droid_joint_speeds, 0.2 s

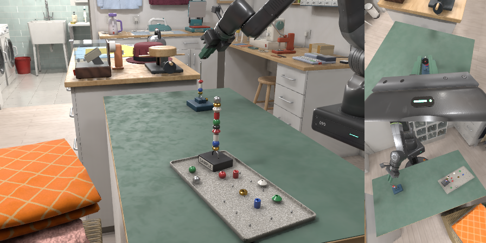R joints 28 31 104 -74 36 -69, 478 -382 210, 14 -72 -68, -98 -19 0, 16. Torso joints 434. Base. Camera 1128 736 407, -42 -84 -34, -89 45 0

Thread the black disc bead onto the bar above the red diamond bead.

[-0.01, 0.01, 0.00, -0.01, 0.00, 0.02, 1.00, 0.000, 0.000, 0.000, 0.00]
